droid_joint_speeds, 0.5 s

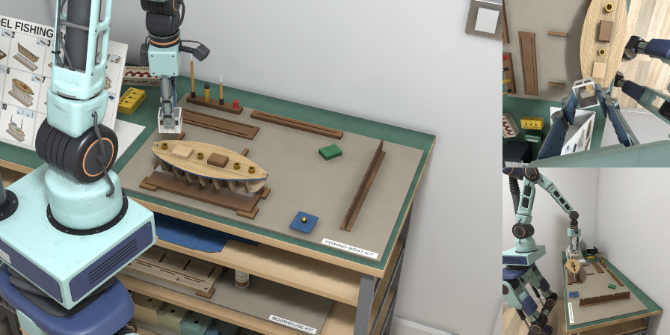R joints -2 11 18 128 -5 41 75, 371 119 984, 1 1 -100, -78 -62 -1, 39. Torso joints 378. Camera -630 -931 2017, 60 49 -64, 64 -77 0

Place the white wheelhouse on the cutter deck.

[0.05, -0.03, -0.16, 0.18, 0.03, -0.15, 0.42, 0.78, 0.000]
